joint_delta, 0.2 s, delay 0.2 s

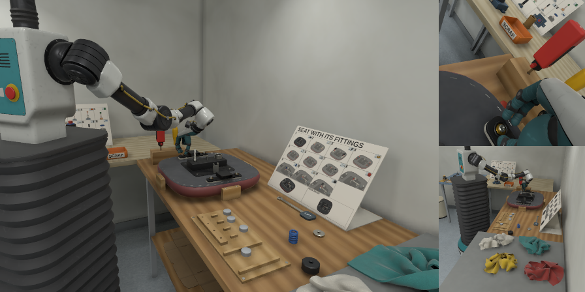R joints 50 9 47 48 -90 -78, 597 -197 79, 0 9 -100, 26 96 9, 20, tips 15 29 124, 24 64 125, 7 64 125, -10 41 66, -22 39 59. Torso joints 399. Base. Camera -635 -788 473, 92 30 -26, 31 -95 2

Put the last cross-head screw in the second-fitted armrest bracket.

R543478474431494513501t500500500i500500500m500500500r500500500l500500500 B500500500
